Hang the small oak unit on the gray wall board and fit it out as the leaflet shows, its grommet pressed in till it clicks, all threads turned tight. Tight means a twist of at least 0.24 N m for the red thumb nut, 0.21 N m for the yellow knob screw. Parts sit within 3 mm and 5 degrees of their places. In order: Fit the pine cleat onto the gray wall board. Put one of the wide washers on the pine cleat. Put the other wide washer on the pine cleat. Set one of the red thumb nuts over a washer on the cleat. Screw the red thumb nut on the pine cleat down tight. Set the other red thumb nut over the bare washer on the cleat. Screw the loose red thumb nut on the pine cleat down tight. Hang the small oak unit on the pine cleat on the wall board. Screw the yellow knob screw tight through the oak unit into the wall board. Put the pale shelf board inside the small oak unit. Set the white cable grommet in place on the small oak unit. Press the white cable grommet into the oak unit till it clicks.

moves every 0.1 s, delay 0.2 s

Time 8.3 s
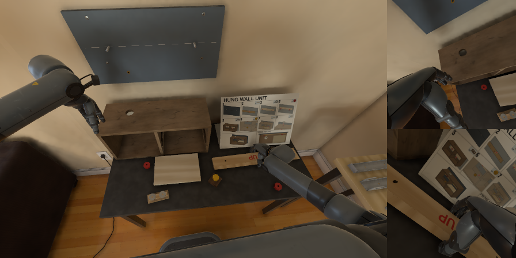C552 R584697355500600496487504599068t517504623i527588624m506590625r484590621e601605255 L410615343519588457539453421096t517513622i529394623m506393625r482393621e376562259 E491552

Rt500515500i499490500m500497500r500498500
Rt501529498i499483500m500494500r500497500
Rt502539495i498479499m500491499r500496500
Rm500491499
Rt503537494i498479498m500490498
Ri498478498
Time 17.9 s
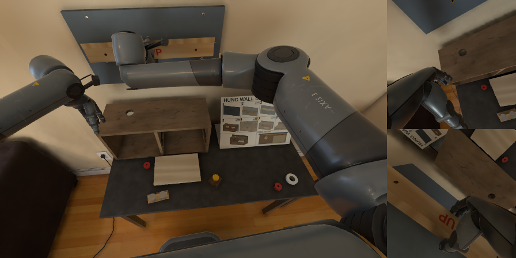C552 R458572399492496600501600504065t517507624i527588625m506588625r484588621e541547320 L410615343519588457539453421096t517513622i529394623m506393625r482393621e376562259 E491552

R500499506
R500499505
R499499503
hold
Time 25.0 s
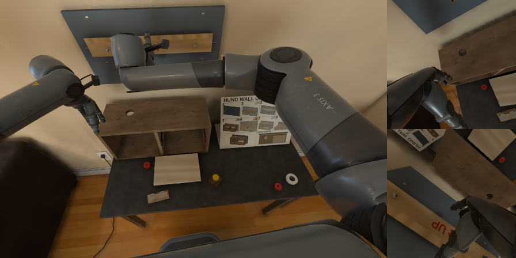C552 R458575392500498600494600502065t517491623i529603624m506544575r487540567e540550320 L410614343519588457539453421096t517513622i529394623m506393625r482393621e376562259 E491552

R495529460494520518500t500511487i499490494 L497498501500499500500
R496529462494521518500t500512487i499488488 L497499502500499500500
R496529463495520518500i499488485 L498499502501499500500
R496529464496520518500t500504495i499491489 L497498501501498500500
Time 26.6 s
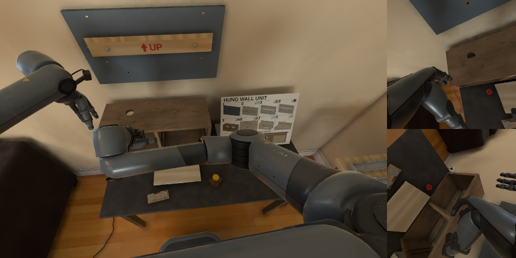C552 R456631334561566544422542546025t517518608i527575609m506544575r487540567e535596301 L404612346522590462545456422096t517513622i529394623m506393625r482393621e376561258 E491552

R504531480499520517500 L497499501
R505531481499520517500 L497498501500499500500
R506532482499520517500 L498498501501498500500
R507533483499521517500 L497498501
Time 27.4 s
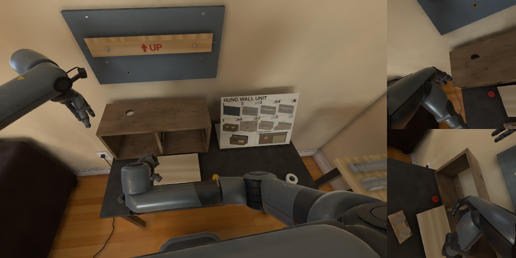C552 R460660316533594510452508588025t517518608i527575609m506544575r487540567e547616279 L401611347523590464547457423096t517513622i529394623m506393625r482393621e375560258 E491552

R508533484499521517500e513512473 L497498501501498500500
R508533484499520516500e511510473 L497498501
R506536488500515511500e506507479 L496498501501499500500
R503535493500508507500e501504488 L497498501
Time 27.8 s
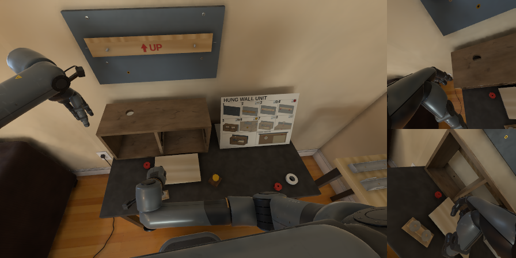C552 R462675308509600501482501598025t517518608i527575609m506544575r487540567e553621267 L400610348524591465549458424096t517513622i529394623m506393625r482393621e375560257 E491552

R501521497500503503500 L498500500
R501506499500501501500
L500500500
hold
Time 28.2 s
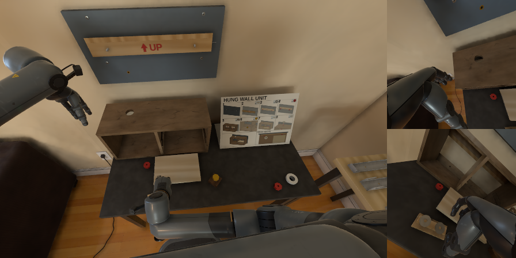C552 R463686306500600501493500600025t517518608i527575609m506544575r487540567e553622264 L399610348525591466549458424096t517513622i529394623m506393625r482393621e375560257 E491552

hold
hold
hold
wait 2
R499511502
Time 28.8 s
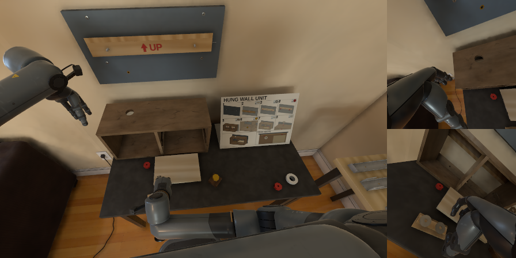C552 R463687306500600500493500600025t517518608i527575609m506544575r487540567e553622264 L399610348524591466549458424096t517513622i529394623m506393625r482393621e375560257 E491552

R497521504
R497521503
R498518502
R499515501
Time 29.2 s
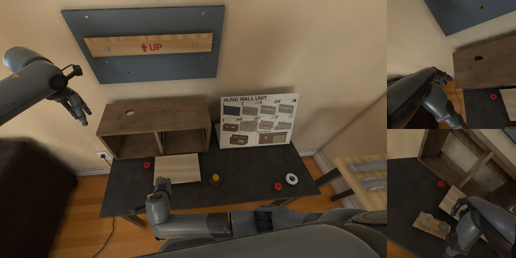C552 R462693307500600500493500600025t517518608i527575609m506544575r487540567e550622264 L399610348524591466549458424096t517513622i529394623m506393625r482393621e375560257 E491552

R500513500
R501508500
hold
hold
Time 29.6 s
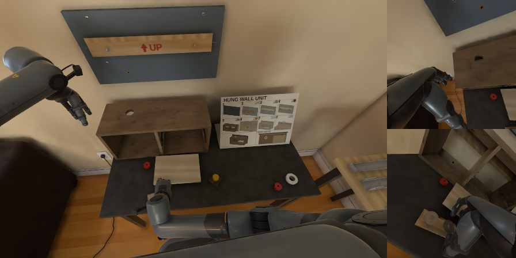C552 R462698308499600502493498600025t517518608i527575609m506544575r487540567e548622264 L399610348524591466549459424096t517513622i529394623m506393625r482393621e375560257 E491552

hold
hold
hold
hold
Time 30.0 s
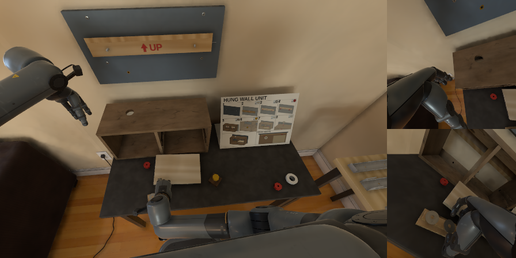C552 R462698308499600502493498600025t517518608i527575608m506544575r487540567e548622264 L399610348524591466549458424096t517513622i529394623m506393625r482393621e375560257 E491552

Ri500501501
R502504500
hold
hold
hold
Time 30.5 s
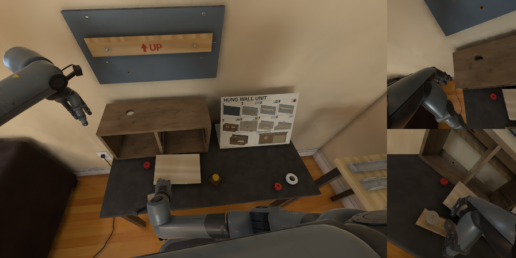C552 R462698308499600502493498600025t517518608i527575609m506544575r487540567e548622264 L399610348524591466549458424096t517513622i529394623m506393625r482393621e375560257 E491552

Ri500500501
hold
hold
Rt500505500i499495500
hold
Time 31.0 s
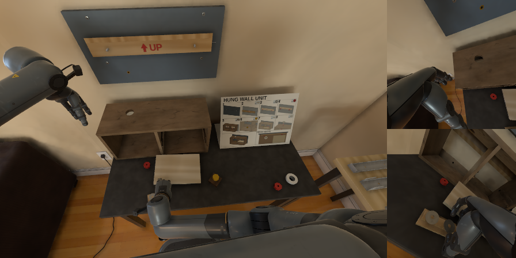C552 R462698308499600502493498600025t517518608i527575609m506544575r487540567e548622264 L399610348524591466549458424096t517513622i529394623m506393625r482393621e375560257 E491552

hold
Ri499495500
Rt500501500i499495500
Rt500501500
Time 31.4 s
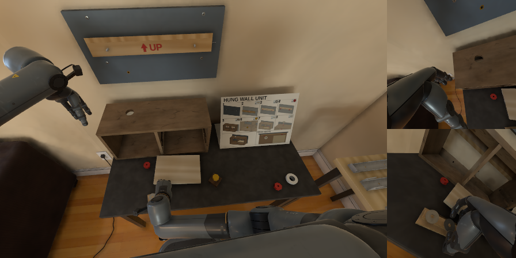C552 R462699307500600501493499600017t517523608i526570609m506544575r487540567e548622264 L399610348524591466549458424096t517513622i529394623m506393625r482393621e375560257 E491552

Rt500502500i499495500
Rt500504500i500500501
Rt500501499i500499499m500500499r500500499
Rt501502499i500497498m500500497r500500497
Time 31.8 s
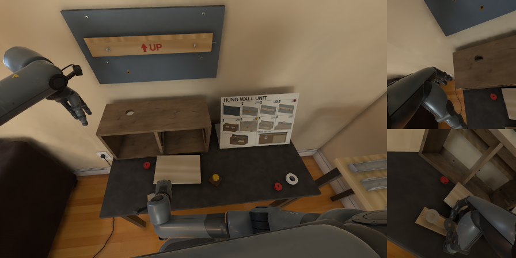C552 R462699307500600501493499600014t517524608i526565609m506544575r487540567e548622264 L399610348524591466549458424096t517513622i529394623m506393625r482393621e375560257 E491552

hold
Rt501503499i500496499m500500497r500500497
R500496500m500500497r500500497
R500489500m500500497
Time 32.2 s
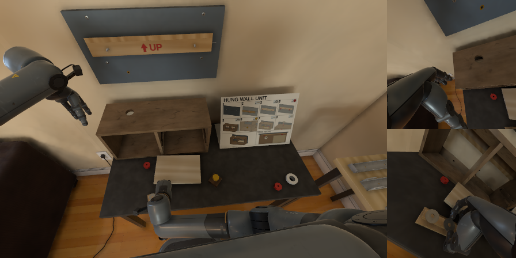C552 R462699307500600500493500600013t517525608i526566609m506544572r487540564e548622264 L399610348524591466549458424096t517513622i529394623m506393625r482393621e375560257 E491552

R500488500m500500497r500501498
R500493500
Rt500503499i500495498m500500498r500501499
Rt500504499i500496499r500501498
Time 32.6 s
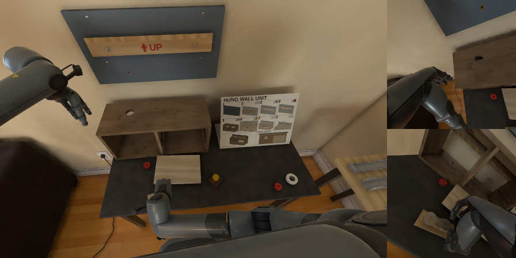C552 R462695307500600500493500600010t518527607i525562608m506544569r487541561e549622264 L399610348524591466549458424096t517513622i529394623m506393625r482393621e375560257 E491552

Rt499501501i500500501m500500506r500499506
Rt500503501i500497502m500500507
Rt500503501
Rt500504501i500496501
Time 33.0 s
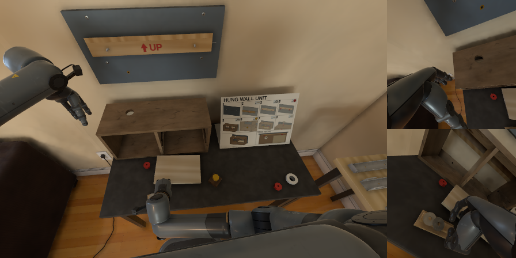C552 R462695307500600500493500600006t517529607i525560608m506544573r487540565e549622264 L399610348524591466549458424096t517513622i529394623m506393625r482393621e375560257 E491552

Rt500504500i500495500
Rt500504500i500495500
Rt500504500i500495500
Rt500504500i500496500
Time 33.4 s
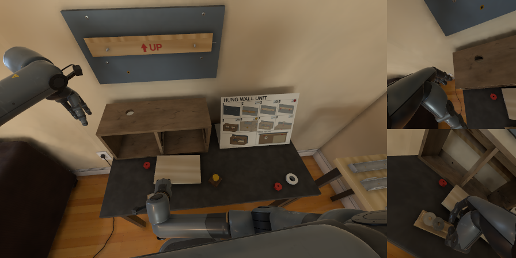C552 R462695307500600500493500600000t517534608i525554609m506544575r487540567e549622264 L399610348524591466549458424096t517513622i529394623m506393625r482393621e375560257 E491552

R500498500t500498500i501507500
R498492500500498501500t500491500i502514500
R496487499500495501500t500485500i502518500
R493489498500490503500t500484501i502517500
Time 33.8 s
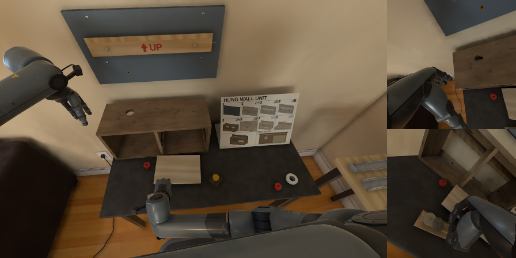C552 R462693307499600500492500600001t518534608i525558609m506544575r487540567e550622264 L399610348524591466549458424096t517513622i529394623m506393625r482393621e375560257 E491552

R491494497501485504500
R490497497501483505500t500494500
R491498497500484505500
R495499498500490503500
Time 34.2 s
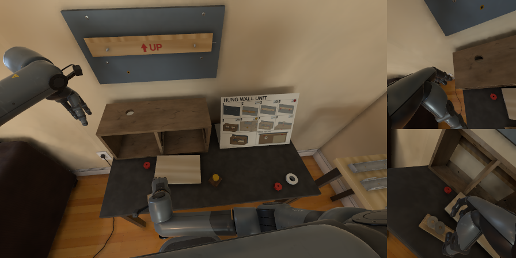C552 R458690306494600501472498596024t517518608i526575609m506544575r487540567e555621267 L399610348524591466549458424096t517513622i529394623m506393625r482393621e375560257 E491552

hold
hold
hold
hold
R500500500
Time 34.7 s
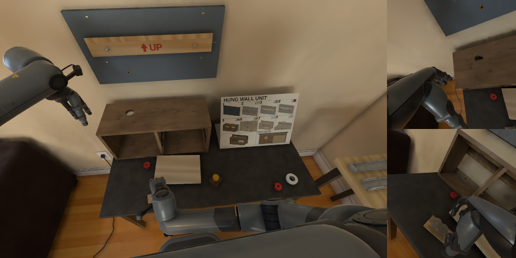C552 R457690306492600500464497593025t517518608i527575609m506544575r487540567e556621268 L399610348524591466549458424096t517513622i529394623m506393625r482393621e375560257 E491552

R499501501
hold
R500500500
hold
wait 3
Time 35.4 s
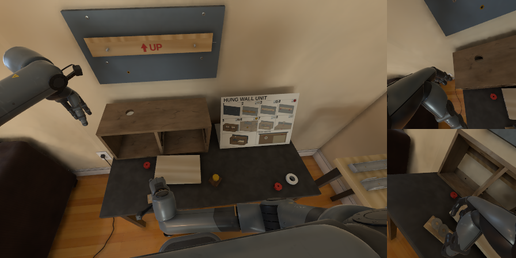C552 R456690306492600500464497593025t517518608i527575609m506544575r487540567e556621268 L399610348524591466549458424096t517513622i529394623m506393625r482393621e375560257 E491552

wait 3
R500507500
R500514500e496500501
R500515499e496500501
R501513500e497500500
R501512500
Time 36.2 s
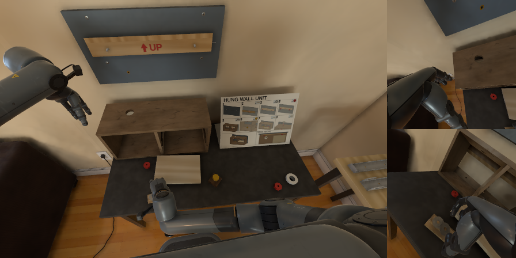C552 R456694306492600500464497593025t517518608i527575609m506544575r487540567e555621268 L399610348524591466549458424096t517513622i529394623m506393625r482393621e375560257 E491552

R500510500
R500505499
hold
hold
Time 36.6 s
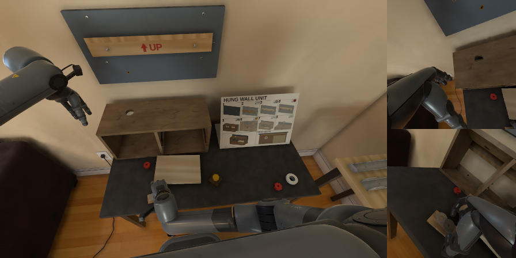C552 R456699306492600500464497593025t517518608i527575609m506544575r487540567e553621268 L399610348524591466549458424096t517513622i529394623m506393625r482393621e375560257 E491552

hold
R500501500t500505500i500495500
hold
Ri500495500
R500500500t500503500i500495500
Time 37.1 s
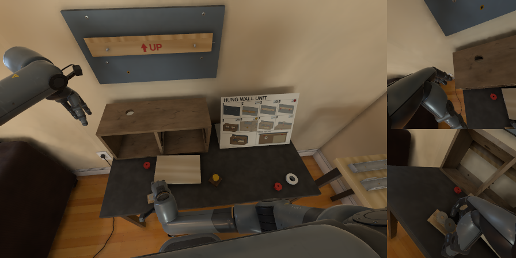C552 R456699306492600500464497593022t517519608i526573609m506544575r487540567e553621268 L399610348524591466549458424096t517513622i529394623m506393625r482393621e375560257 E491552

Ri500495500
Ri500495500
R500496500i500497500
R500492500t500500499i500498499r500500499
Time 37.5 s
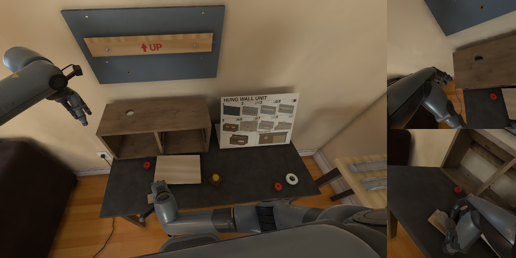C552 R456699306492600500464497593015t518523608i526567609m506544575r487540567e553621268 L399610348524591466549458424096t517513622i529394623m506393625r482393621e375560257 E491552

R500489500t500504498i500495498m500500497r500500497
R500488500t500505498
R500492500t500501500i500499500m500500501r500500501
Rt500503501i500497501
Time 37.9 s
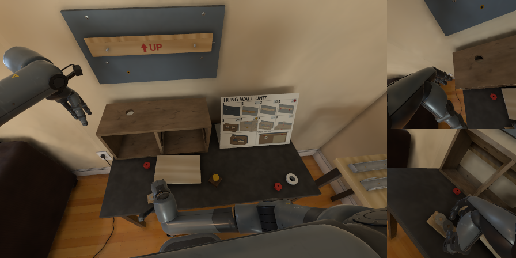C552 R456695306491600500464497593011t518525607i525563608m506544573r487540565e555621268 L399610348524591466549458424096t517513622i529394623m506393625r482393621e375560257 E491552

Rt500503501i500497501
Ri500496501
Rt500504500i500495500
Rt500504500i500495500
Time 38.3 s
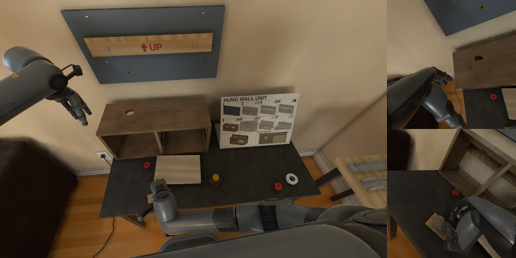C552 R456694306492600500464497593006t518529608i525559609m506544575r487540567e555621268 L399610348524591466549458424096t517513622i529394623m506393625r482393621e375560257 E491552

Ri500495500
Rt500504500i500495500
Rt500504500
Rt500504500i500497500
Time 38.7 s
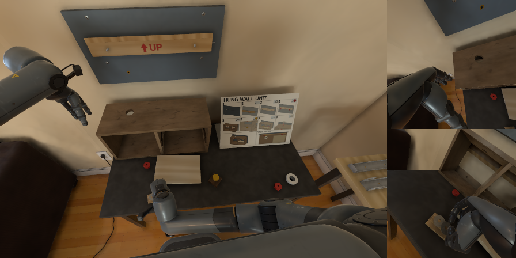C552 R456694306492600500464497593000t518533608i525554609m506544575r487540567e555621268 L399610348524591466549458424096t517513622i529394623m506393625r482393621e375560257 E491552

Rt500498500i501509500
Rt500491500i502515500
Rt500485501i502520500
Rt500485500i502517500
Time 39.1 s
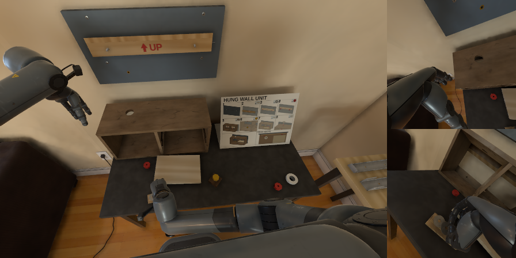C552 R456694306492600500464497593000t518535608i525555609m506544575r487540567e555621268 L399610348524591466549458424096t517513622i529394623m506393625r482393621e375560257 E491552

hold
Rt500494500
Rt500497500
Rt500499500
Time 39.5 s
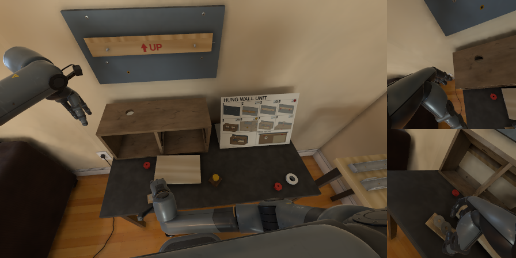C552 R456694306492600500464497593023t518519608i526574609m506544575r487540567e555621268 L399610348524591466549458424096t517513622i529394623m506393625r482393621e375560257 E491552

R501502500
R501506500
R500509499
R499510499
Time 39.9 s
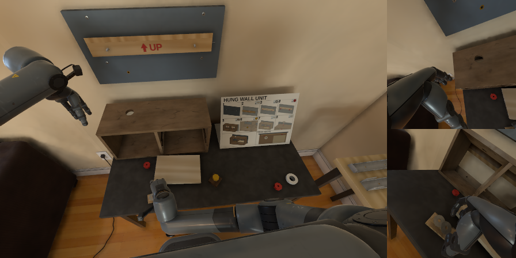C552 R457695306492600500464497593025t518518608i527575609m506544575r487540567e555621268 L399610348524591466549458424096t517513622i529394623m506393625r482393621e375560257 E491552

R500508499
R500504499
hold
hold
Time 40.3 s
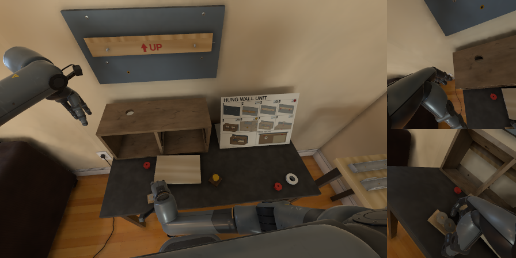C552 R457699305492600500464497593025t518518608i527575609m506544575r487540567e553621267 L399610348524591466549458424096t517513622i529394623m506393625r482393621e375560257 E491552

R500501500
hold
R500501500
hold
hold
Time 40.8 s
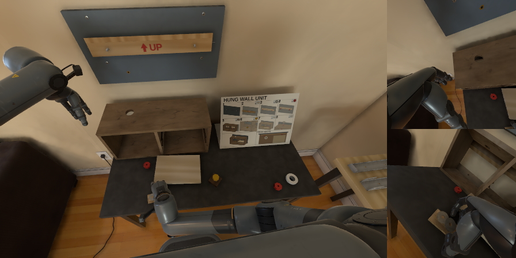C552 R456699305492600500464497593025t518518608i527575609m506544575r487540567e553621267 L399610348524591466549458424096t517513622i529394623m506393625r482393621e375560257 E491552

hold
Rt500505500i500495500
hold
Ri500495500
Ri500495500
Rt500501500i500495500
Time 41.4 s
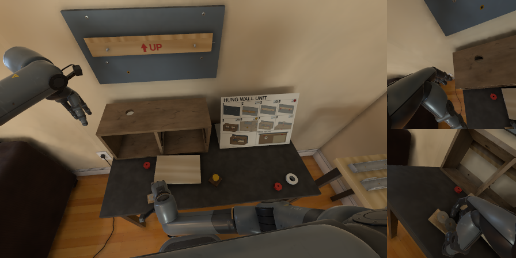C552 R456699305492600500464497593019t518522608i526571609m506544575r487540567e553621267 L399610348524591466549458424096t517513622i529394623m506393625r482393621e375560257 E491552

Rt500502500i500495500
Rt500503500i500495500
Rt500500499i500499499
Rt500502499i500497499m500500498r500500498
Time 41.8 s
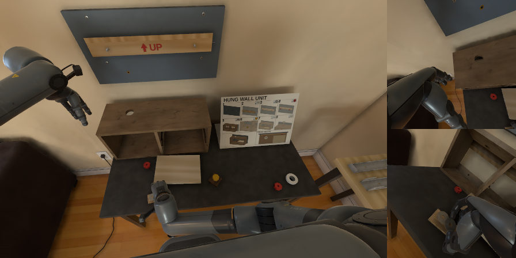C552 R456699305492600500464497593015t518523608i526566609m506544575r487540567e553621267 L399610348524591466549458424096t517513622i529394623m506393625r482393621e375560257 E491552

Rt501504498i500495497m500500497r500500497
Rt500503499i500497499
Rm500500497r500500497
R500499500m500500497r500500497
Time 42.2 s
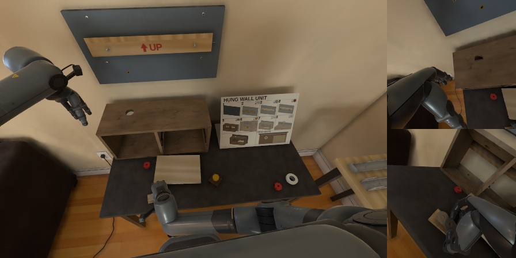C552 R456699305492600500464497593013t518525607i526565608m506544573r487540565e553621267 L399610348524591466549458424096t517513622i529394623m506393625r482393621e375560257 E491552

R500496501m500500497
R500492501t500503500i499496499m500500497r500501498e503498504
R500490500e504498504
R500493499
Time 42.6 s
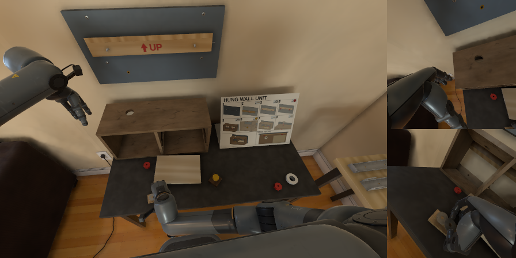C552 R457698306492600500464497593012t517525607i526565609m506544570r487540562e554621268 L399610348524591466549458424096t517513622i529394623m506393625r482393621e375560257 E491552

R500497500
hold
hold
hold
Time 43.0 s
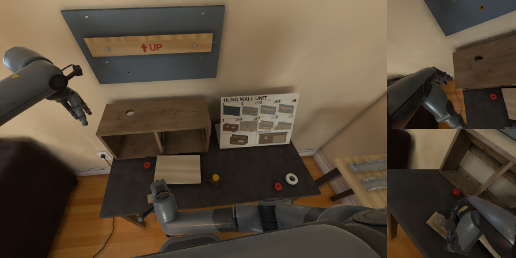C552 R456695306492600500464497593012t517525608i526564609m506544568r487541561e555621268 L399610348524591466549458424096t517513622i529394623m506393625r482393621e375560257 E491552

R501474502500501501500
R503450505502502502500e517497506
R509446514505504504500
R515451524509507507500
R519455530512509510500
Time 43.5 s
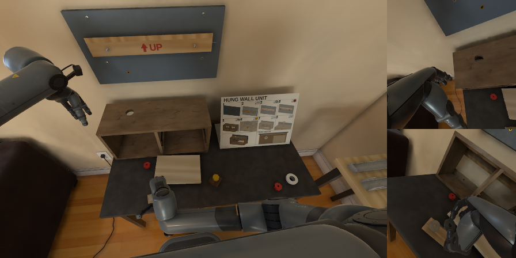C552 R457682307489599503466494594012t517525608i526564609m506544568r487541561e561620270 L399610348525591466549458424096t517513622i529394623m506393625r482393621e375560257 E491552

R521456534513510511500e525494502
R522457536514510511500e523493503
R522457536515511511500e519494502
R521457535515511511500e516494501
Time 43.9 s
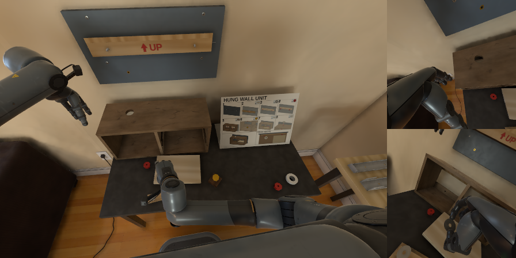C552 R465661321477595522481473595012t517525608i526564609m506544568r487541561e571617270 L399610348525591466549458424096t517513622i529394623m506393625r482393621e375560257 E491552

R521457535515511510500e512495502
R521457534515511510500e509495503
R520457534516511509500e506496505
R520457535517512509500e502496507
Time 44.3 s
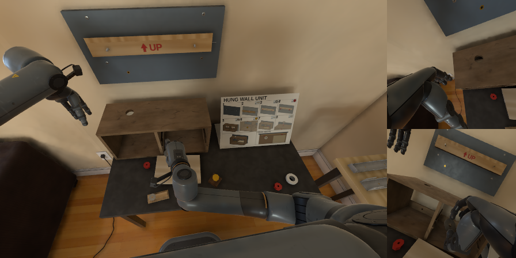C552 R474642338468583546502452588012t517525608i526564609m506544568r487541561e577615271 L399610348524591466549458424096t517513622i529394623m506393625r482393621e375560257 E491552

R519457534516512508500e500496508
R519457533516511508500e498495510
R519456533518511507500t502503498e498495513
R520457533518511506500e497494515
